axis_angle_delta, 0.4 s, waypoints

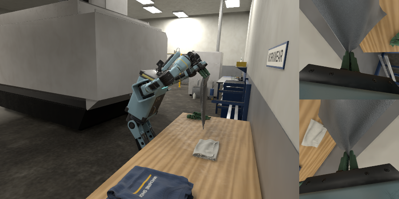R 559 -177 1323, 68 0 -73, 46 77 43, 6. L 553 82 1326, 68 0 -73, -51 71 -48, 3. Base. Camera 770 -1796 1449, -39 90 -20, 92 40 2

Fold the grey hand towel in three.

right position: 0.0 -0.1 -0.1; rotation: -0.59 0.17 -0.79 0.7; gripper: 0.7
left position: 0.1 0.2 0.0; rotation: 0.31 0.03 0.95 0.5; gripper: 0.0
base: 0.0 0.0 0.0
